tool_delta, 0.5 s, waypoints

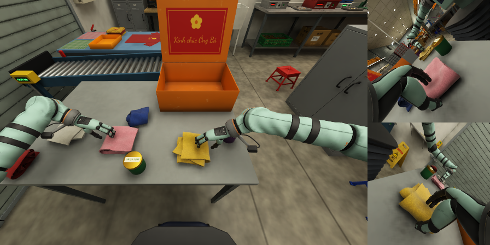R 89 440 243, -24 97 0, -97 -24 1, 46, tips 13 10 104, 18 69 105, 4 69 105. L -332 440 291, 24 97 -1, -97 24 0, 46, tips 13 -10 104, 18 -68 105, 4 -69 105. Base. Head 0 36. Camera 475, 0 77 64, 100 0 0

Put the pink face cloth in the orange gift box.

R500498512500500500501t500500500i500500500m500500500 L500502513500500500501t500500500i500500500m500500500 B500500500
